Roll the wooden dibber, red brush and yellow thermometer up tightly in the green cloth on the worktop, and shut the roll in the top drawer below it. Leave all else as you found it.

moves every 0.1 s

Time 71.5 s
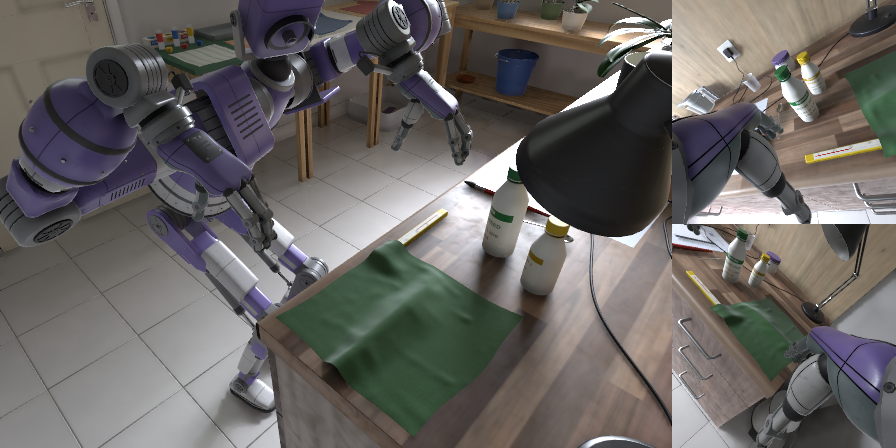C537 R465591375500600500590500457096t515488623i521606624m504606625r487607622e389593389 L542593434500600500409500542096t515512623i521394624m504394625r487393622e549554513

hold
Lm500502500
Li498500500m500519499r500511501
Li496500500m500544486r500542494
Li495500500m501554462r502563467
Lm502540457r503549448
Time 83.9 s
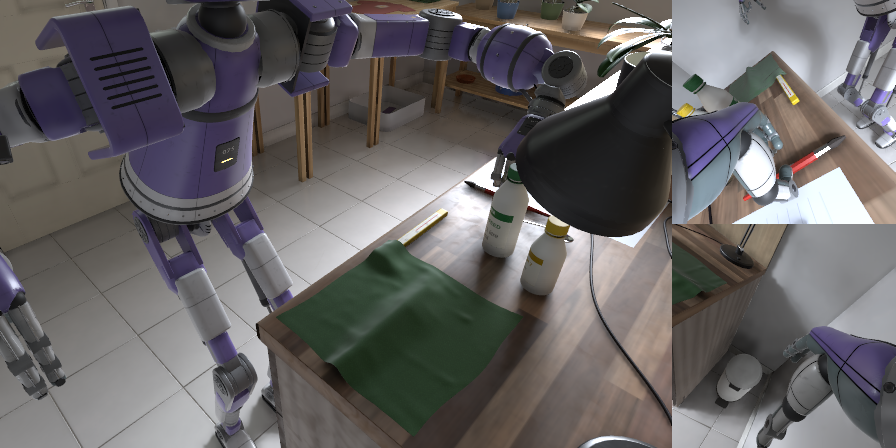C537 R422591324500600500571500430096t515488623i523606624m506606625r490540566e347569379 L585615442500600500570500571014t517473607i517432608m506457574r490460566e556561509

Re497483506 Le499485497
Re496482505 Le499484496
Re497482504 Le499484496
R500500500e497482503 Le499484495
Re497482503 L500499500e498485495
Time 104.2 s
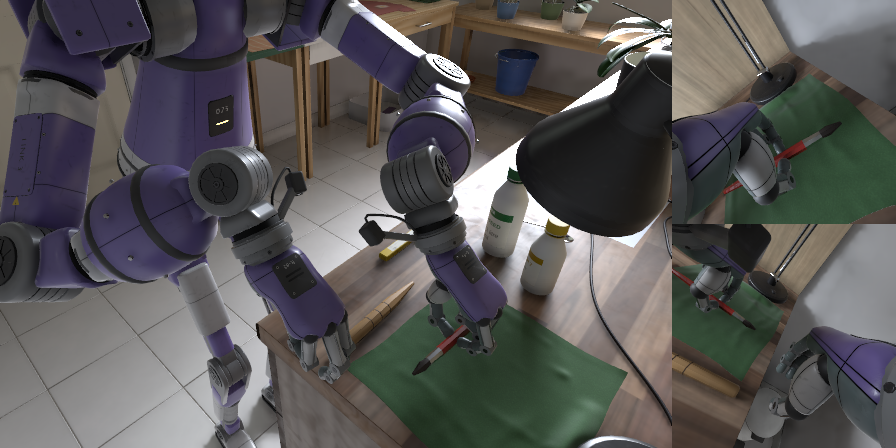C537 R494607334500600500569500428034t515522624i524572626m506571625r490540566e409590354 L540618345499600501431499572001t518465606i519443607m506455563r490457556e542566437

L502504498
hold
hold
L500508500500498499500
L500516500500497499500
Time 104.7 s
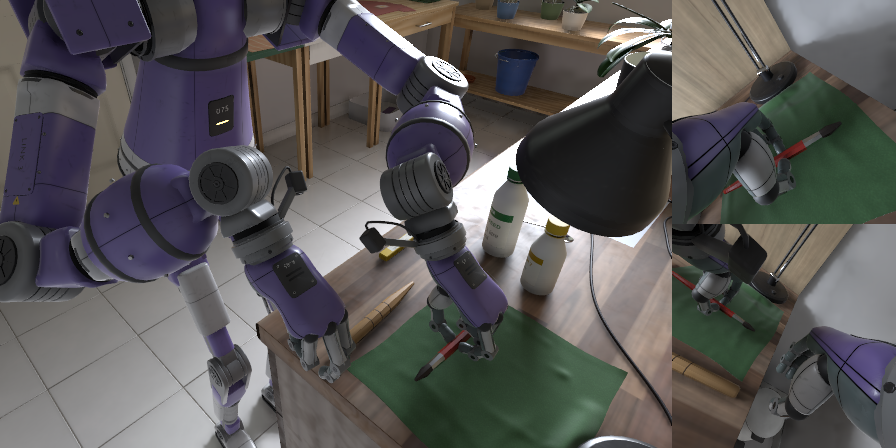C537 R495607334500600500569500428034t515522624i524572626m506571625r490540566e409590354 L540620345500600500430500571001t518465606i519443607m506455563r490457556e541567437

L500518500
L500512500
L500506500
L500503500t502495499i501506497r500499500
hold
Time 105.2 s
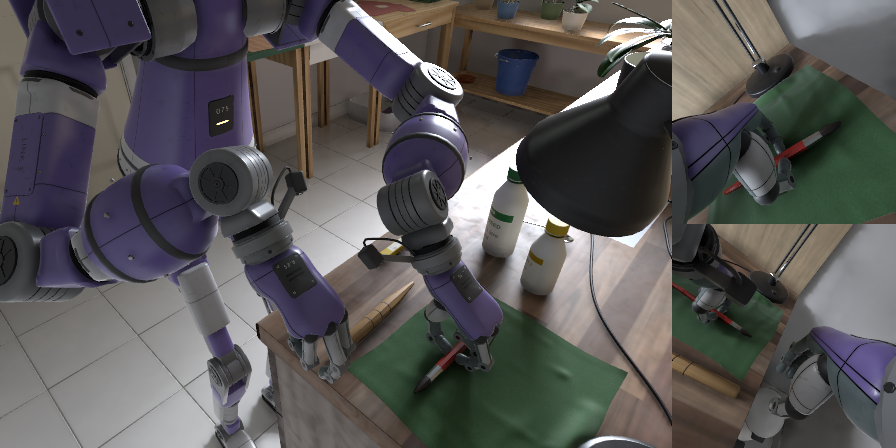C537 R495607334500600500569500428034t515522624i524572626m506571626r490540566e409590354 L540625345501600500429500570001t518466606i519443607m506455563r490457556e539570436

hold
Lt499493497
hold
Lt500497498i500502499m500500502r500501502
Lt500502499i499496500m500501507r500503506
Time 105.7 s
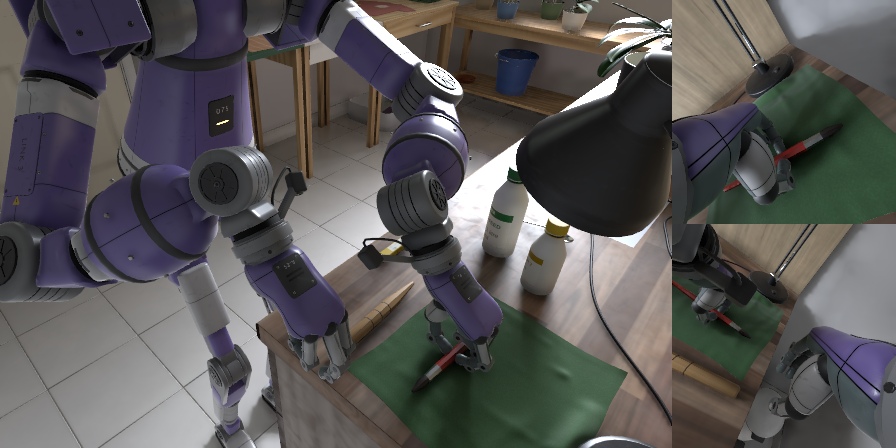C537 R495607334500600500569500428034t515522624i524572626m506571626r490540566e409590354 L540625345501600500429500570002t518466606i519443607m506456564r490457557e539570436

Lt500506500i498491500m500502508r500501507
Lt500507501i499491500m500500506r500501506
Lt500505501m500500505r500501505
Lt500502500i500498500
hold
hold
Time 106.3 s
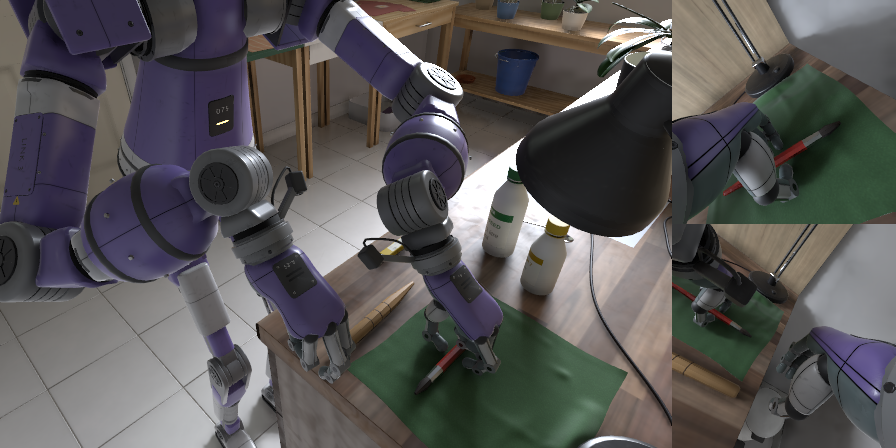C537 R495607334500600500569500428034t515522624i524572626m506571625r490540566e409590354 L540625345501600500429500570012t518473606i518433607m506457574r490460566e539570436

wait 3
L500499500
L500495500
L500489500
L501482500e506490500
L500476502e508488501
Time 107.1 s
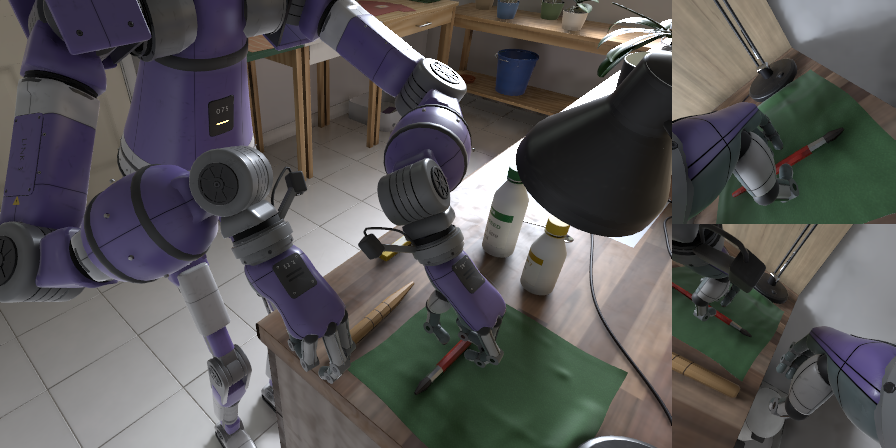C537 R494607334500600500569500428034t515522624i524572626m506571625r490540566e409590354 L540619345501600500429501570012t518473606i518433607m506457574r490460566e540568436

L499472511e512488508
L497472522500499501500e515491517
L496475535e518494528
L494482541e517497532
L496491530
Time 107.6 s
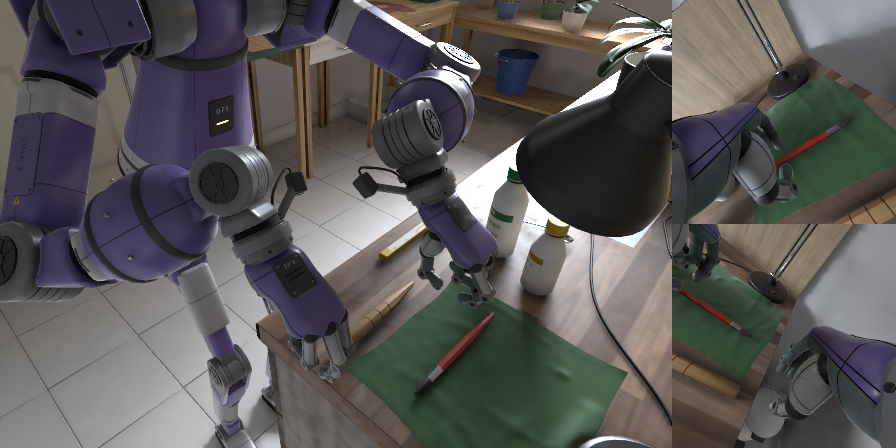C537 R495607334500600500569500428034t515522624i524572626m506571626r490540566e409590354 L538607360500600499428501570012t518473606i518433607m506457574r490460566e548564446

L498497513
hold
hold
hold
Lt500502504i499496506m500500504
Lt500512513i500484515m499495522
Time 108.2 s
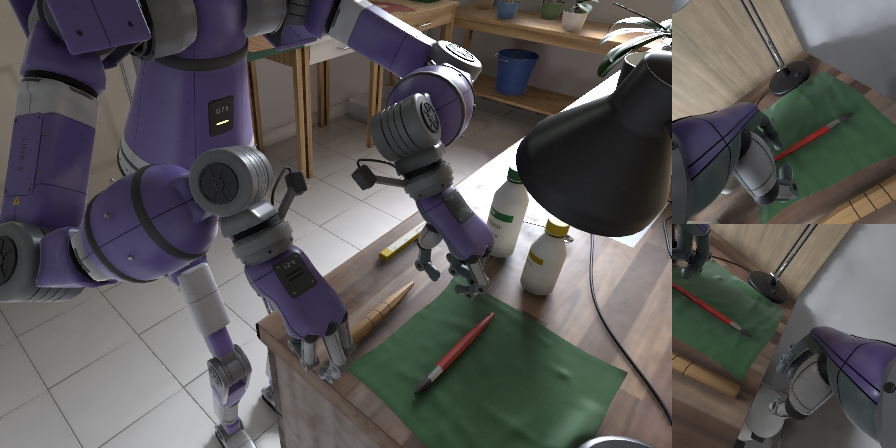C537 R494607334500600500569500428034t515522624i524572626m506571625r490540566e409590354 L538607361500600500428500570014t518473607i517432609m506457575r490460566e549564449

Lt499526517i501470516m498473543
Lt499533512i503468509m498448544
Lt500526504i505483502m499446526
Lt498513499i505494500m502466506
Lt498505499i504497500m502484500
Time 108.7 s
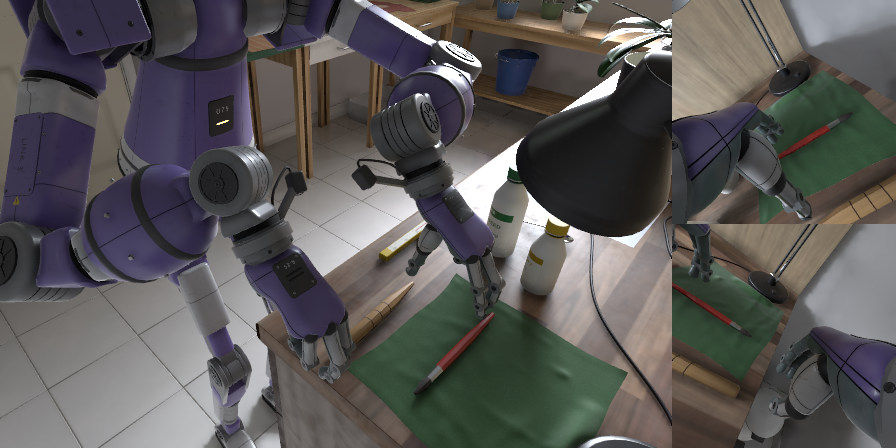C537 R495607334500600500569500428034t515522624i524572626m506571625r490540566e409590354 L538607361500600500428500570096t517510624i522397625m504400626r490460566e549564449

hold
L500500502t499497501i501504501m501504500
L500501511t500491501i500509500m500511499
L500501521t500486501i500510500m500511500
L499501526t500488500i500507499m500511500
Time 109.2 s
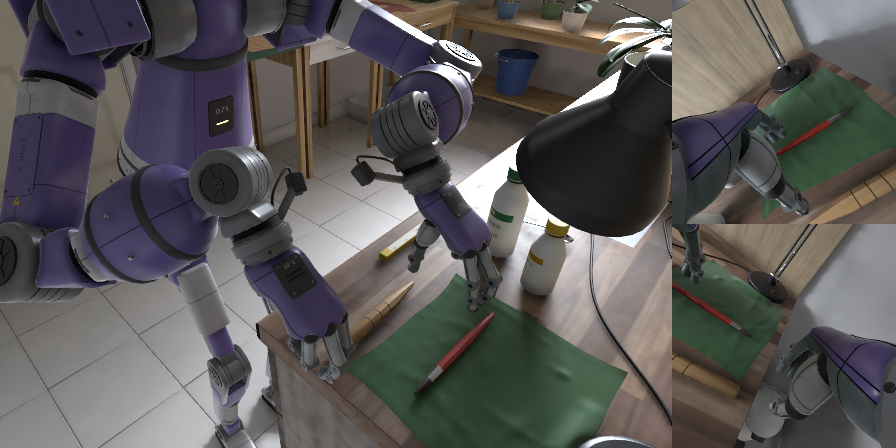C537 R495607334500600500569500428034t515522624i524572626m506571625r490540566e409590354 L538607365500600500428500570082t515502625i523406626m506404625r490460566e550564453

L499501527t500490499i500509499m500512500
L499502527t500489500i500511500m500512500
L499502527t500487500i500512500m500512500
L499502528t500488500i500512500m500512500
L499502527t500490500i500511500m500505500e505497524
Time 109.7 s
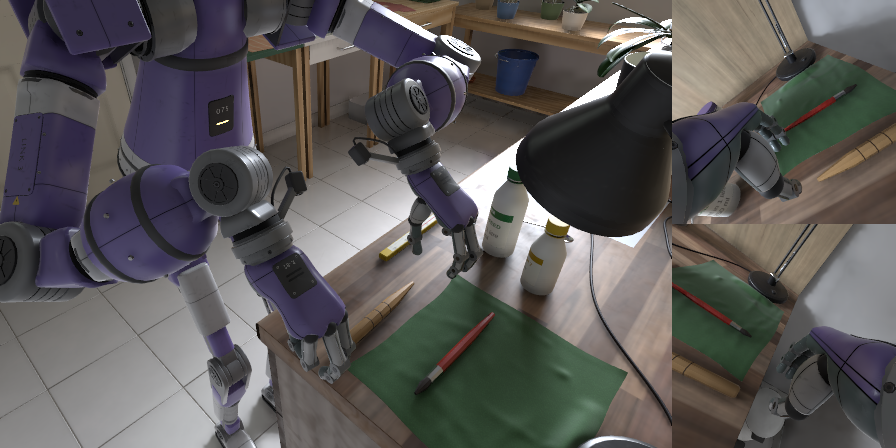C537 R495607334500600500569500428034t515522624i524572626m506571625r490540566e409590354 L538608379500600499428500570046t515484624i524422625m506423625r490460566e553565465

L499502527t500498500i500505500m500505500e505495524
L499502527t500498500i500503500
L499502527t500500499m500501500
L499501527t500494499i500504499m500503499r500500498
L500501527t500501500i500501500m500501500r500500499
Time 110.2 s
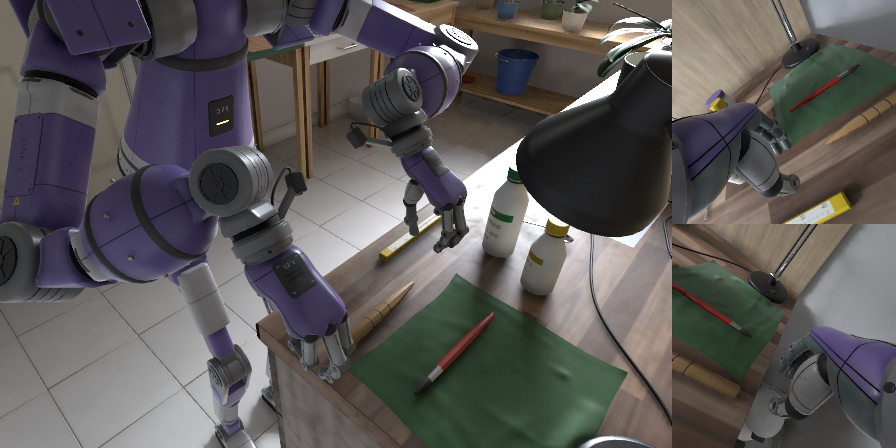C537 R495607334500600500569500428034t515522624i524572626m506571626r490540566e409590354 L537609393500600499428500570035t515479624i523429625m506428625r490460566e555563478

L500502527t500497500i500501500m500503499
L499502526t500501501i500498501m500499501r500500501
L499501527i500499500m500499500
L499501527
L499502526501499500500
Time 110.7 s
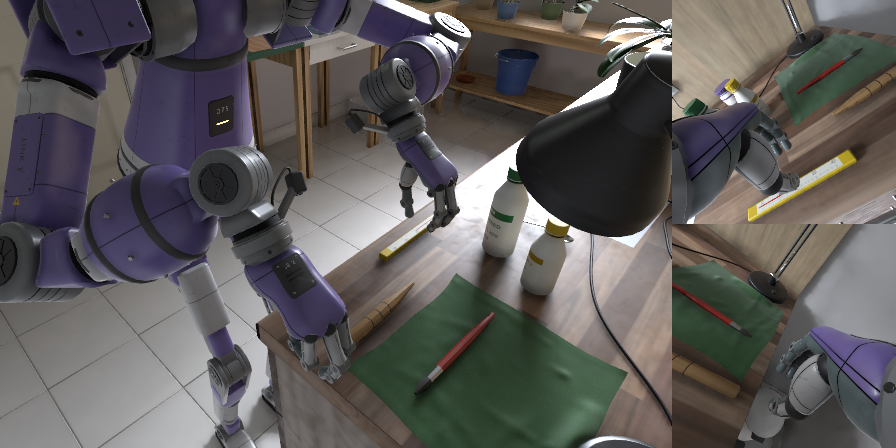C537 R495607334500600500569500428034t515522624i524572626m506571626r490540566e409590354 L537609407500600499428500570034t515478625i524429625m506429625r490460566e554561493

L499501516
L500500506500500500500
L500500500
hold
L500502500
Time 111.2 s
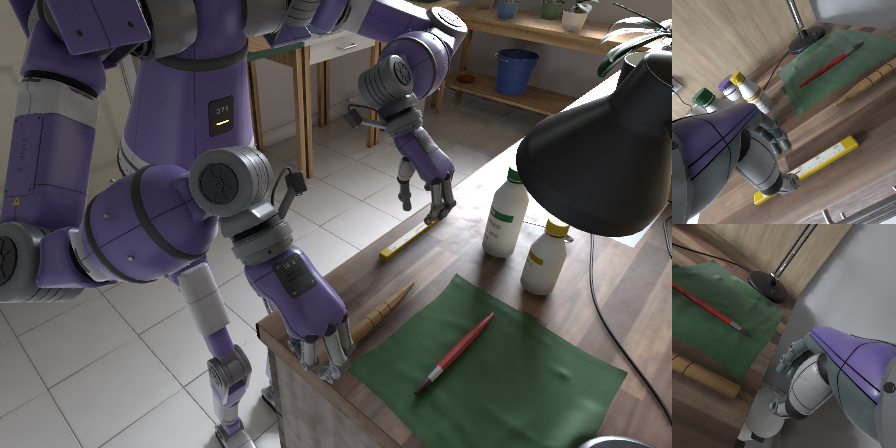C537 R494607334500600500569500428034t515522624i524572626m506571625r490540566e409590354 L537610411500600500428500569035t515478625i524429625m506429625r490460566e554560497

L501510500
L501518499501501500500
L501519499
L500516500
L500514500e499502501
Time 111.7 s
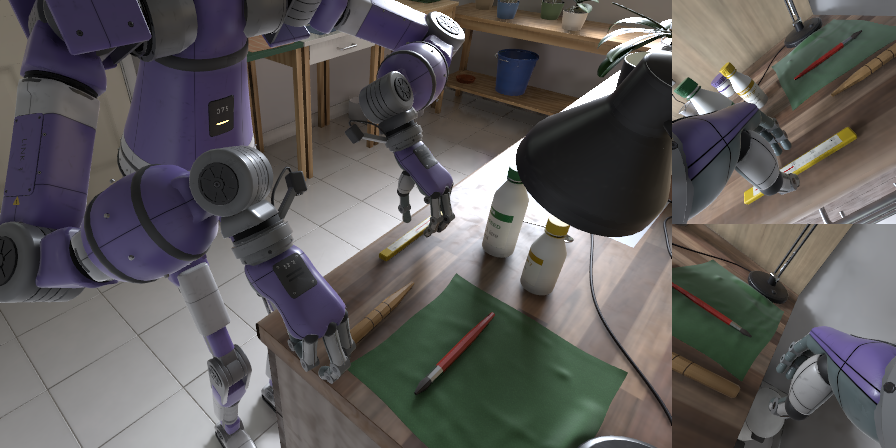C537 R495607334500600500569500428034t515522624i524572626m506571625r490540566e409590354 L537617411500600501429500570035t515478625i524429625m506428625r490460566e553562497

L500513500e500501500
L500507500
hold
hold
L500501500
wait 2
Lt500494500i500504500m500504500
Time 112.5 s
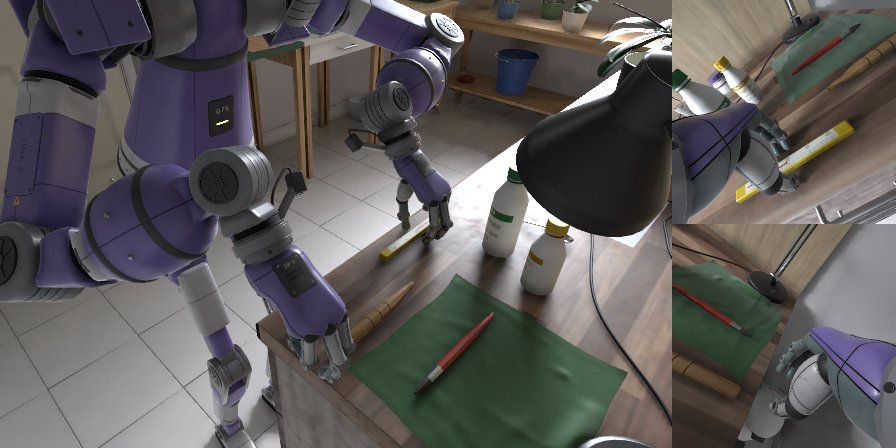C537 R494607334500600500569500428034t515522624i524572626m506571625r490540566e409590354 L537620411500600501429500570034t515478625i524429625m506428625r490460566e552563497

hold
Lt500494500i500504500m500504500
Lt501493499i500504500m500504500
Lt501493499i500504500m500504500
Li500504500m500504500
